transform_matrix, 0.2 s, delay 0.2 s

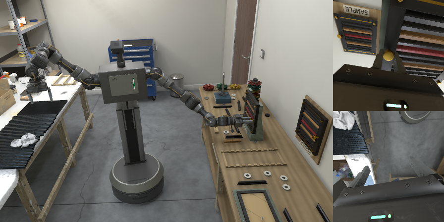R 378 -537 1279, 0 0 -100, 0 100 0, 110. L 481 909 958, 17 98 0, -98 17 7, 26. Base. Camera 1985 33 2001, -86 13 -49, 18 98 -5
right matrix: -1.000 0.000 0.000 0.378 0.000 1.000 0.000 -0.537 0.000 0.000 -1.000 1.279; gripper: 0.110
left matrix: -0.072 -0.982 0.174 0.481 0.014 0.173 0.985 0.909 -0.997 0.074 0.002 0.958; gripper: 0.026
base: 0.000 0.000 0.000

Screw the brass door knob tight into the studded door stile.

left matrix: -0.665 -0.727 0.173 0.482 0.118 0.126 0.985 0.909 -0.738 0.675 0.001 0.958; gripper: 0.000
